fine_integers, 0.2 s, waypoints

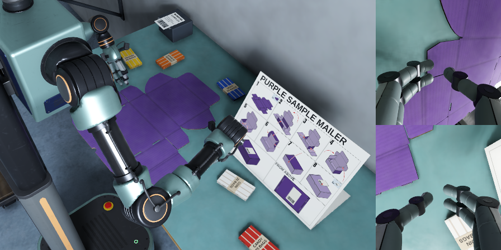R 377 -325 67, 1 34 -94, 96 -28 -9, 15, tips 0 -17 145, 12 15 147, -12 15 147. L 379 185 41, 0 -56 -83, 0 -83 56, 14, tips 0 16 145, 12 -15 146, -12 -15 146. Base. Camera -157 -872 1150, 40 50 -77, 77 -63 0
37707,-32499,6659,-22921,-16934,-3068,1456,0,-1660,14549,1151,1506,14661,-1152,1506,14661,37898,18455,4087,25466,26,-20,1386,0,1635,14528,1151,-1460,14628,-1152,-1460,14628,0,0,0

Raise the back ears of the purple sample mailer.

37719,-30219,5986,-24284,-13570,-2841,1485,0,-1655,14554,1152,1549,14703,-1151,1549,14703,37880,18434,4098,25466,25,-19,1437,0,1661,14573,1152,-1493,14640,-1151,-1493,14640,0,4,-2
